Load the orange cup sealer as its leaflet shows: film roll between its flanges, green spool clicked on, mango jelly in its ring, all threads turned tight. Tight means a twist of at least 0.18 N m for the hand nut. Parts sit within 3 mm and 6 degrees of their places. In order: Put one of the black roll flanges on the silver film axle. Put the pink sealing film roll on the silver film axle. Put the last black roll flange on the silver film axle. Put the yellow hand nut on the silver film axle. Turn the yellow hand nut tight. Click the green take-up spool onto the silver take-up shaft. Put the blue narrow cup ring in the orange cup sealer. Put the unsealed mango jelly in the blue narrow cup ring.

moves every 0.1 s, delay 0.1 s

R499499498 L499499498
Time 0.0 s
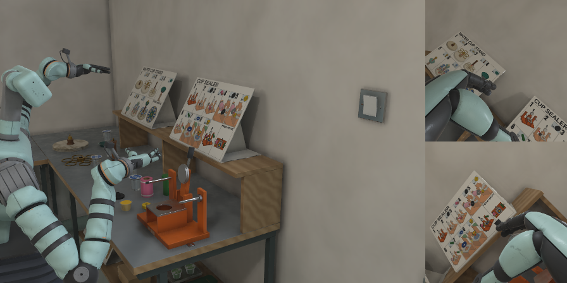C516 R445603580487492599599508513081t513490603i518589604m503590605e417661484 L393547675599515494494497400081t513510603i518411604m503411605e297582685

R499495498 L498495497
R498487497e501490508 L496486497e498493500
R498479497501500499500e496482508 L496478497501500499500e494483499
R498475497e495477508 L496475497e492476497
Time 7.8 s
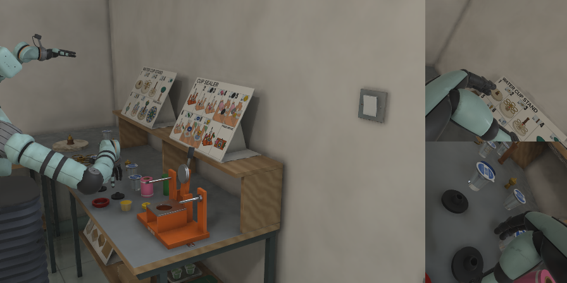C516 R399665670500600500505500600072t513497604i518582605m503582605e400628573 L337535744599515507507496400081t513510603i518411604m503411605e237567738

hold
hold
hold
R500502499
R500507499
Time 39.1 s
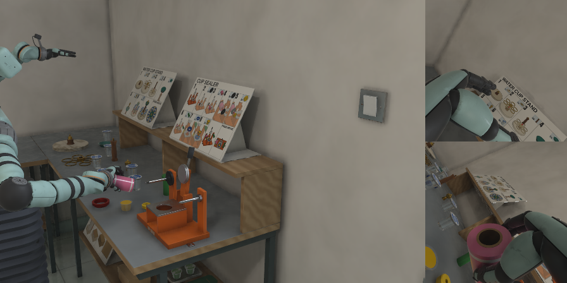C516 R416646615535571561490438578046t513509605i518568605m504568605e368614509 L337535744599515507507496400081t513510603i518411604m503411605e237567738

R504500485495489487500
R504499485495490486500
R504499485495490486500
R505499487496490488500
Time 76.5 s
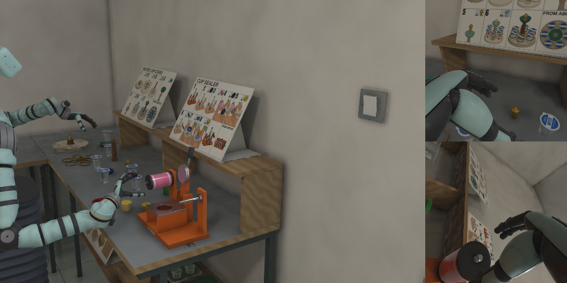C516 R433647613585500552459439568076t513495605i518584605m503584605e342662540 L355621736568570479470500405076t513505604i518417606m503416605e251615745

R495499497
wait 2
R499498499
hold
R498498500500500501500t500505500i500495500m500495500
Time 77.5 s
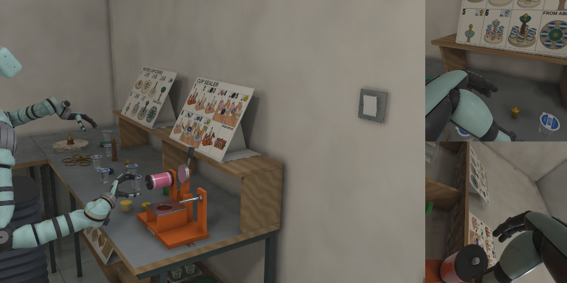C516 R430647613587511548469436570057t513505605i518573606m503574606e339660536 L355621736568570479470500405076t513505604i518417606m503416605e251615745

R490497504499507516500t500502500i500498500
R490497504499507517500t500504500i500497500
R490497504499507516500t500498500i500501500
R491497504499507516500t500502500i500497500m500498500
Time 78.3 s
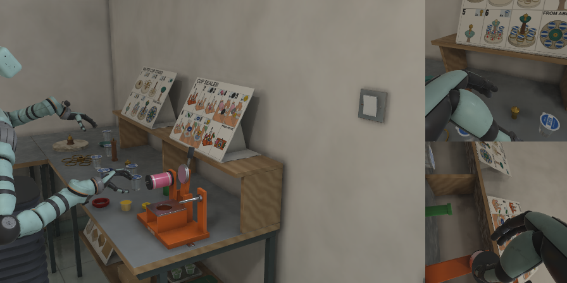C516 R423648617580553529516435575046t513511605i518568605m504569605e356642519 L355621736568570479470500405076t513505604i518417606m503416605e251615745

R499501508498508516500
R500502509499507517500i500501500
R502504511499507517500
R505505512498507517500e524505523
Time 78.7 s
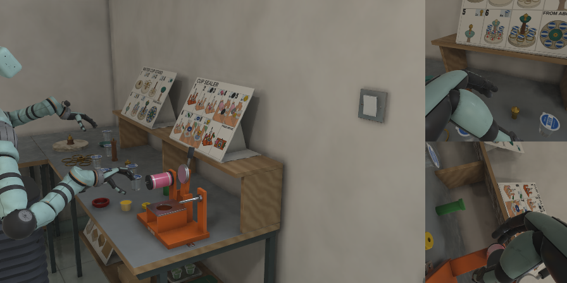C516 R422650621566572519540444573052t513507605i518571605m503572605e366642526 L355621736568570479470500405076t513505604i518417606m503416605e251615745

R508506513499507517500e524505526
R510507514499508517500e522506529
R510508515499508517500
R511508516499507516500
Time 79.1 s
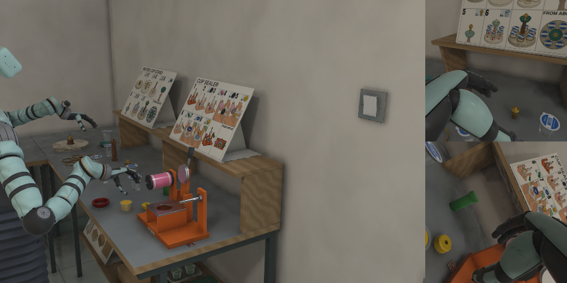C516 R426654627547588510561460568052t513507605i518572605m503572605e375645538 L355621736568570479470500405076t513505604i518417606m503416605e251615745

R513509516499507516500
R514509516499507517500
R514509516499507517500
R513509516499507516500
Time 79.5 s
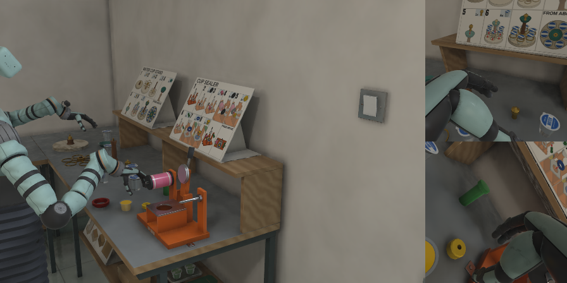C516 R431660634523597504576479562052t513507605i518572605m503572605e382646553 L355621736568570479470500405076t513505604i518417606m503416605e251615745

R512509515499507515500
R510507512499506512500
R507504508499504508500
R503501503500502504500
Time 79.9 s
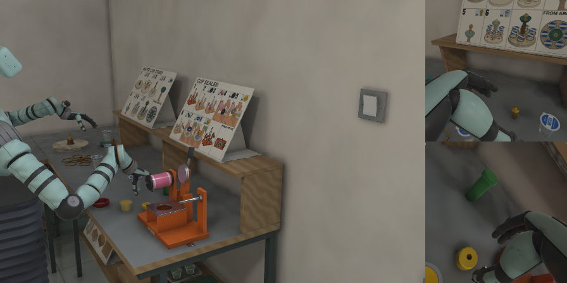C516 R435664641503600500584498554052t513507605i518572605m503572605e387645564 L355621736568570479470500405076t513505604i518417606m503416605e251615745

R500499500
hold
R499499499500500500500
hold
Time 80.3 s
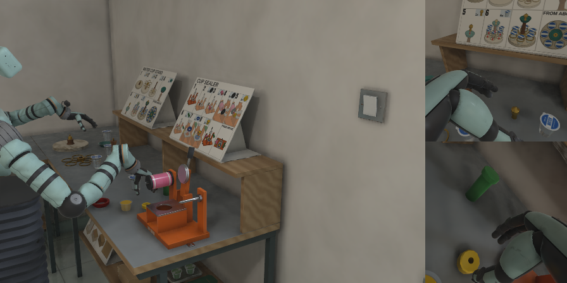C516 R435665642500600500585500553052t513507605i518572605m503572605e387645565 L355621736568570479470500405076t513505604i518417606m503416605e251615745

R500501499
R501504499
R500510499500501500500
R500516499
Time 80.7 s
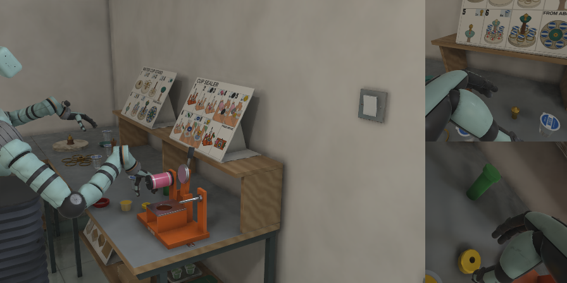C516 R436668642500600500585500553052t513507605i518572605m503572605e386646565 L355621736568570479470500405076t513505604i518417606m503416605e251615745

R500520499
R500520499
R500518499
R499514499
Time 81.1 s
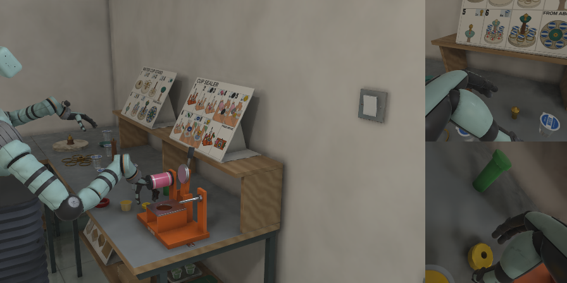C516 R436677641500600500585500553052t513507605i518572605m503572605e384648564 L355621736568570479470500405076t513505604i518417606m503416605e251615745

R499509499
R500504500
R500501500
R499500499
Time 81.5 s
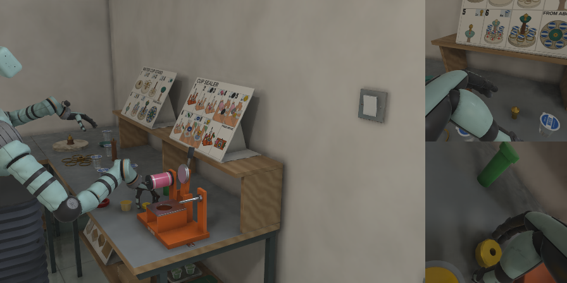C516 R436680642500600500585500553052t513507605i518572605m503572605e383649564 L355621736568570479470500405076t513505604i518417606m503416605e251615745

hold
hold
Rt500503499i500495500m500495500
hold
Rt500504500i500495500m500495500
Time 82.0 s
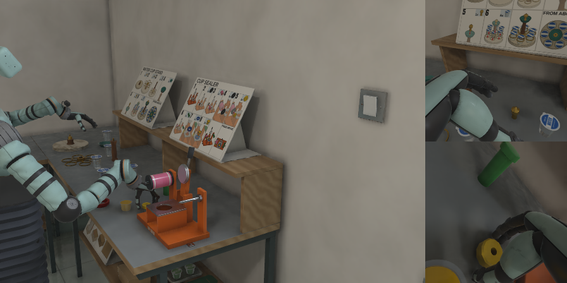C516 R436680642500600500585500553048t513509605i518569605m503569605e383649564 L355621736568570479470500405076t513505604i518417606m503416605e251615745

Rt500505500i500495500m500495500
Ri500495500m500495500
Rt500504500i500495500m500495500
Rt500504500i500495500m500495500
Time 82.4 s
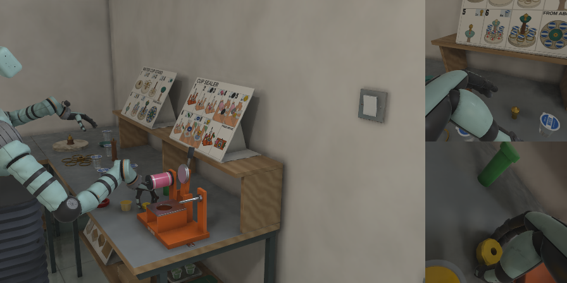C516 R436680642500600500585500553037t513514604i518563605m504563605e383649564 L355621736568570479470500405076t513505604i518417606m503416605e251615745

Rt500504500i500495500m500495500
Rt500499500i500501500m500495500
Rt500503499i500498499m500499499
Rt500511499i500494499m500498499
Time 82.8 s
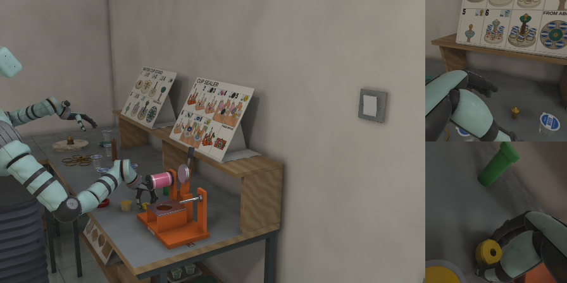C516 R436680642500600500585500553034t513514605i518561605m503559606e383649564 L355621736568570479470500405076t513505604i518417606m503416605e251615745

Rt501517497i500490498m500497499
Rt501512498i500493499m500497499
Rt501512498i499491498m500495499
hold
Rt501513498
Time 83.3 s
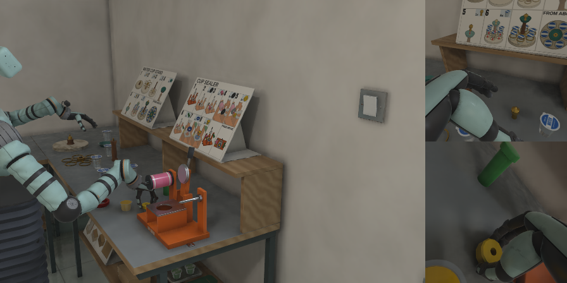C516 R436680642500600500585500553031t513516605i518560605m503559605e383649564 L355621736568570479470500405076t513505604i518417606m503416605e251615745

Ri500490498
Rt501514497
hold
R500498499
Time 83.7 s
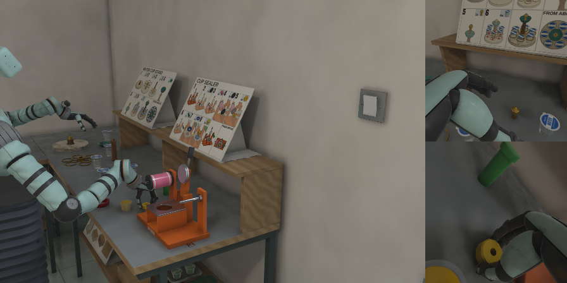C516 R436680641500600500585500553031t513516605i518560605m503559605e383649564 L355621736568570479470500405076t513505604i518417606m503416605e251615745

Rt501515497
Ri499490498
Rm500495498
Ri499489497
Rt501516496
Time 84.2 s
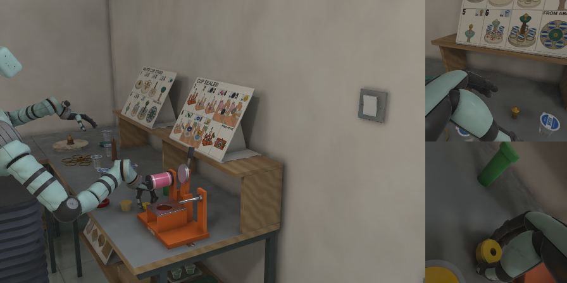C516 R436680641500600500585500553031t513516605i518560605m503559605e383649564 L355621736568570479470500405076t513505604i518417606m503416605e251615745

R500496499
R500491499t501517496
R499483499
R499477499499499500500
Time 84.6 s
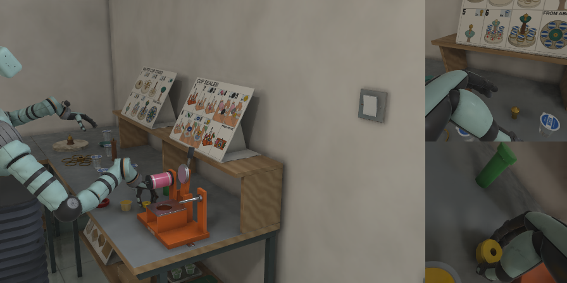C516 R436676641500600500585500553031t513516604i518560605m503559605e384648564 L355621736568570479470500405076t513505604i518417606m503416605e251615745

R498476498497497498500
R496479496495494496500
R495485494492491495500
R494490493489489494500
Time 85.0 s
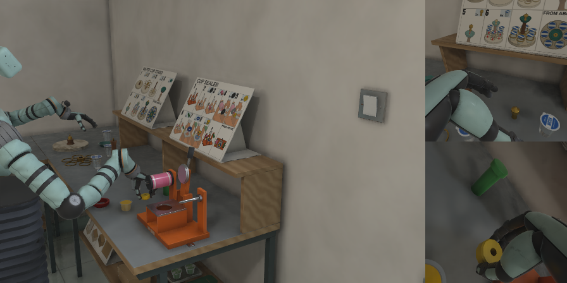C516 R435668639508599490579500562031t513516604i518560605m503559605e386645563 L355621736568570479470500405076t513505604i518417606m503416605e251615745

R493493493488488493500
R493494492488488493500
R493494492488488493500
R493493492488488493500
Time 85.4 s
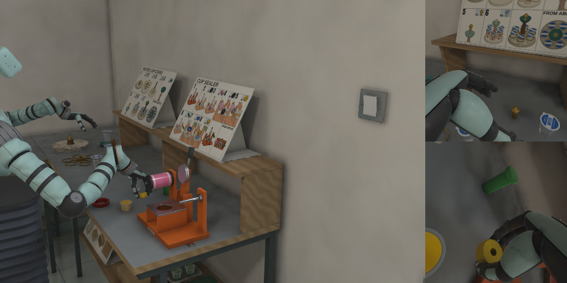C516 R433666636521595477568503574031t513516604i518560605m503559605e388642560 L355621736568570479470500405076t513505604i518417606m503416605e251615745

R493493491488488494500
R494493490488488494500
R493494491487488494500
R493493491487488494500
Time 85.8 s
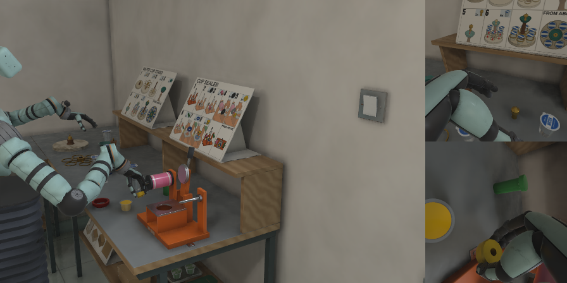C516 R431663632536586465554512584031t513516604i518560605m503559605e390639557 L355621736568570479470500405076t513505604i518417606m503416605e251615745

R494493491487488494500
R494493491487488494500
R493493490487489494500
R494493490487489494500
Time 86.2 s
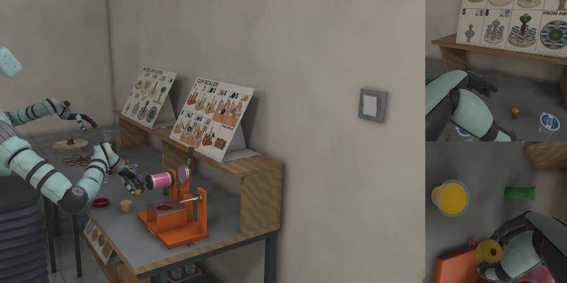C516 R428660627554572456538526589031t513516604i518560605m503559605e392636555 L355621736568570479470500405076t513505604i518417606m503416605e251615745

R495493490486489494500
R494493491486489494500
R494493491487489495500
R495493490486489495500
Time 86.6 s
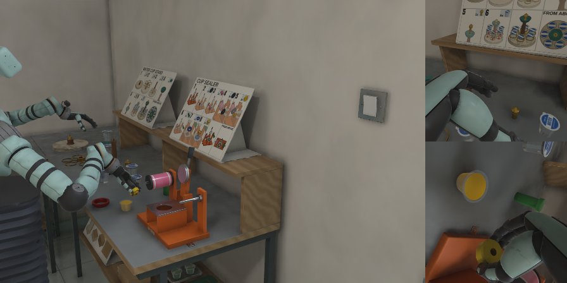C516 R427657623566559454527539588031t513516604i518560605m503559605e393633552 L355621736568570479470500405076t513505604i518417606m503416605e251615745

R496493491486489495500
R496493491486490495500
R496494491486490495500
R496494492486489495500
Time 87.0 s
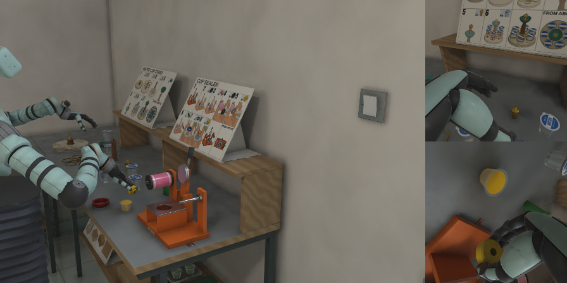C516 R426654620579542455516556581031t513516604i518560605m503559605e394629550 L355621736568570479470500405076t513505604i518417606m503416605e251615745

R497493492485490495500
R497493492485490495500
R497494492485490495500
R498494492485490495500
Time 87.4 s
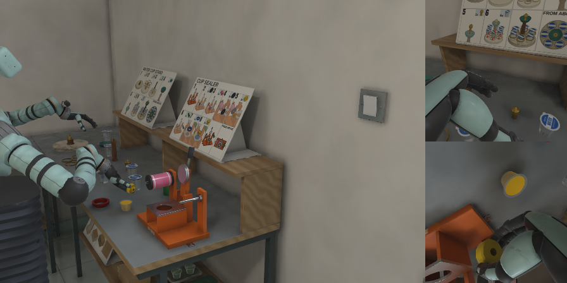C516 R425651616589525461510572568031t513516604i518560605m503559605e395626548 L355621736568570479470500405076t513505604i518417606m503416605e251615745

R498495493485490496500
R499495493485491496500
R499495494485491496500
R499495494485490496500
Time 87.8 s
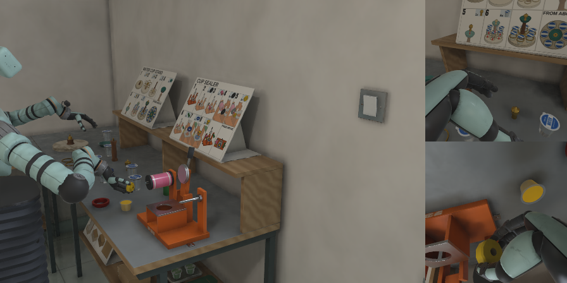C516 R425649614595510471506586551031t513516604i518560605m503559605e396623546 L355621736568570479470500405076t513505604i518417606m503416605e251615745

R500495494485491496500
R500496495485491496500
R500496495484491496500
R500496495484491496500e504490499
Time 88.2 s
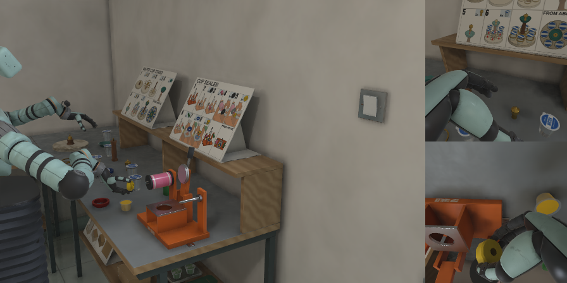C516 R426647612599498484507595530031t513516604i518560605m503559605e397619545 L355621736568570479470500405076t513505604i518417606m503416605e251615745

R501497496484491497500
R502497496484492497500
R501497496485492497500
R501497496485491497500
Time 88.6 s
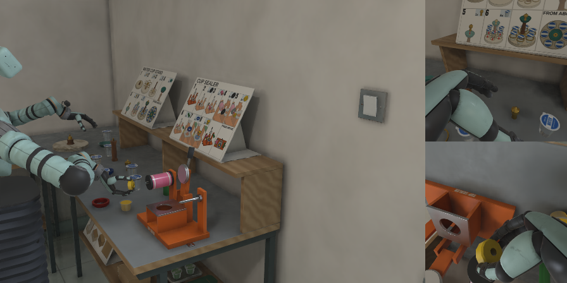C516 R427646611600490499510599507031t513516604i518560605m503559605e398615544 L355621736568570479470500405076t513505604i518417606m503416605e251615745

R501498497484491496500
R501498497483492496500
R502498497484492497500
R502498497484492498500
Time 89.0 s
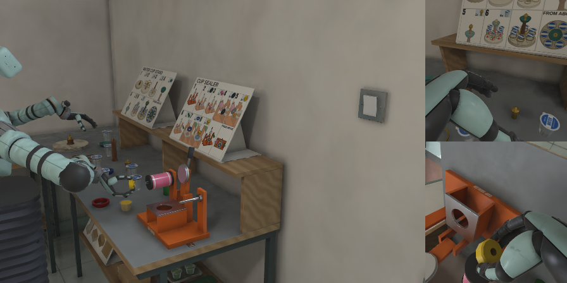C516 R428646611598486516516597484031t513516604i518560605m503559605e399612543 L355621736568570479470500405076t513505604i518417606m503416605e251615745

R501499497483492497500
R501499497483492497500
R501499497484493497500
R501499498484493497500
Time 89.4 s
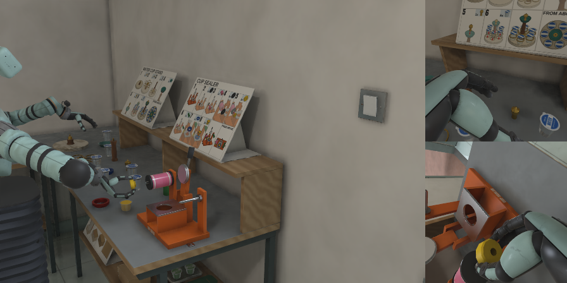C516 R428646610594487531524589462031t513516604i518560605m503559605e400610543 L355621736568570479470500405076t513505604i518417606m503416605e251615745

R501499498483493498500
R500499497483493498500
R500499497483492497500
R500499498484493497500
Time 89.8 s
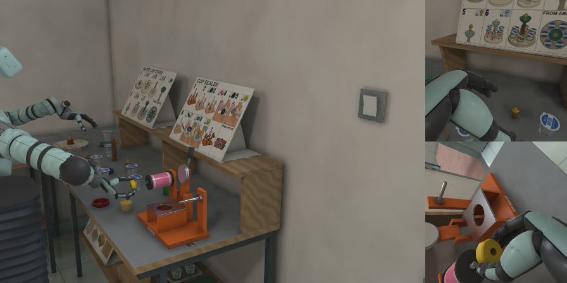C516 R429646610589493544534575444031t513516604i518560605m503559605e400607542 L355621736568570479470500405076t513505604i518417606m503416605e251615745

R501500499485494498500
R504500501487494499500
R508499504491496499500e505491506
R511498506495498499500
